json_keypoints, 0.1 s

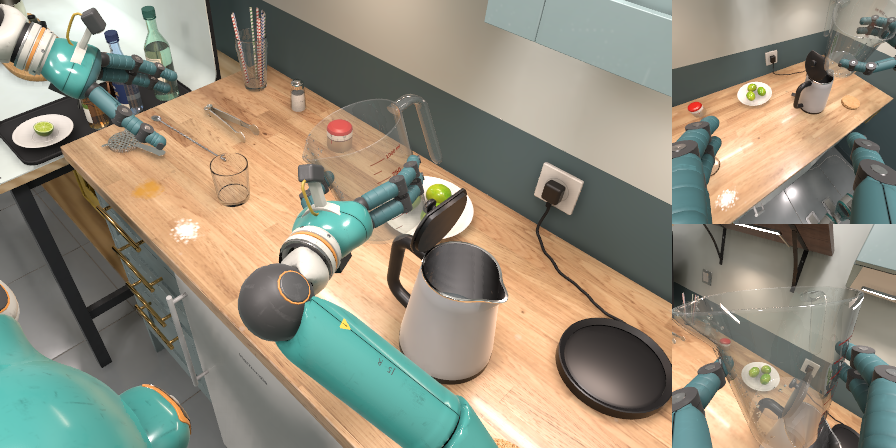R 494 -30 394, 92 39 -10, 40 -84 38, 104, tips 0 -62 146, 12 60 147, -12 59 147. L 377 259 408, 66 -47 -58, -58 -81 0, 126, tips 0 75 146, 12 -74 146, -12 -74 147. Camera 89 -407 847, 49 53 -69, 73 -68 0
{"right": {"points": [384.5, -76.5, 405.9, 469.6, 22.2, 370.6, 519.0, -81.5, 417.2], "thumb": [0.0, -61.7, 145.9], "index": [11.5, 60.2, 146.8], "middle": [-11.5, 58.6, 146.9]}, "left": {"points": [297.8, 314.9, 478.1, 335.0, 199.0, 408.0, 419.7, 318.0, 408.3], "thumb": [0.0, 75.4, 145.7], "index": [11.5, -73.9, 146.4], "middle": [-11.5, -74.1, 146.6]}}

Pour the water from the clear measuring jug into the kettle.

{"right": {"points": [394.8, -43.5, 386.1, 468.4, 60.6, 353.0, 525.3, -25.1, 388.2], "thumb": [0.0, -45.1, 147.8], "index": [11.5, 48.6, 148.0], "middle": [-11.5, 48.2, 148.1]}, "left": {"points": [297.1, 315.2, 478.4, 334.4, 199.3, 408.3, 419.1, 318.3, 408.8], "thumb": [0.0, 75.0, 145.4], "index": [11.5, -73.9, 146.3], "middle": [-11.5, -73.6, 146.5]}}
